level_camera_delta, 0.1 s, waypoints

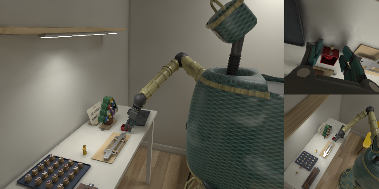R -67 690 1211, -30 95 9, -29 0 -96, 58. Base. Camera 722, 1 34 94, 100 -3 0

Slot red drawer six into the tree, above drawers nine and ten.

R504502499500500500500 B500500500
